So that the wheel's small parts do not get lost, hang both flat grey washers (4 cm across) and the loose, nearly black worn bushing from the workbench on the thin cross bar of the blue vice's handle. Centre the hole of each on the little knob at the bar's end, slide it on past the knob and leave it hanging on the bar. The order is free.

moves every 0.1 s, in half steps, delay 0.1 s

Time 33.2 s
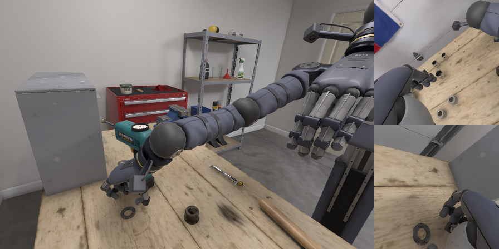C522 R468590332502599510402500520029t516517607i516577608m506544575r490540566l479539560e549540381 L556529313500600500583500556096t515512623i521394624m504394625r487393622l472396602e629490265

R500514500
R500526498
R500536500
R500536498
R500532500
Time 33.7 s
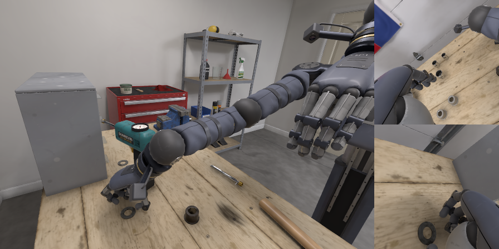C522 R468596332502599510402500519029t516517607i516577608m506544575r490540566l479539560e551540378 L556529313500600500583500556096t515512623i521394624m504394625r487393622l472396602e629490265

R500524500
R500514502
hold
R502506500500500498500
hold
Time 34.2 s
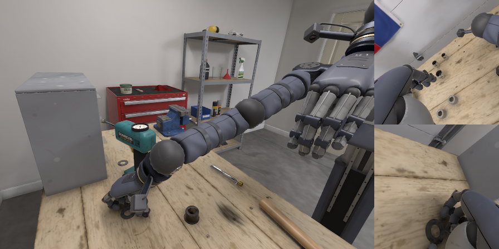C522 R468600332501599510402499520029t516517607i516577607m506544575r490540566l479539560e551540377 L556529313500600500583500556096t515512623i521394624m504394625r487393622l472396602e629490265

hold
Rt501505500i501496501
Rt501506500
Ri501495501
R502506500i500495501
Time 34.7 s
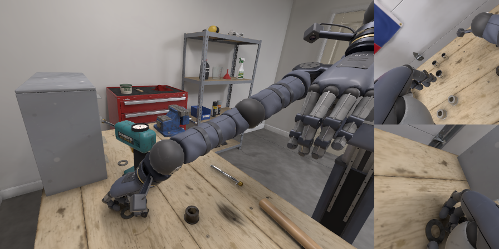C522 R468600332502599510402500520023t517521607i517575607m506544575r490540566l479539560e551540376 L556529313500600500583500556096t515512623i521394624m504394625r487393622l472396602e629490265

hold
Ri500495501
Rt499496500i500495501
hold
Ri501495500
